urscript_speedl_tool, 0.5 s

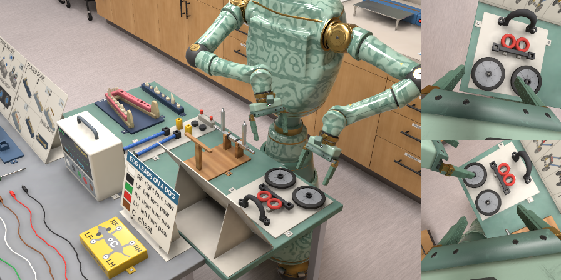R 203 1013 1531, 18 90 -41, -92 0 -39, 110. L 336 1081 1375, -35 90 -28, -62 0 79, 110. Base. Camera 1202, -1 56 83, 100 2 0

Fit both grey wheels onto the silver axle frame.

speedl(in_tool([-0.007, -0.023, 0.165, 0.05, 0.05, -0.09]), a=5) # right
rq_move(172) # right
speedl(in_tool([-0.048, 0.003, 0.114, -0.01, 0.09, -0.02]), a=5) # left
rq_move(172) # left
set_base([0.000, 0.000, 0.000])
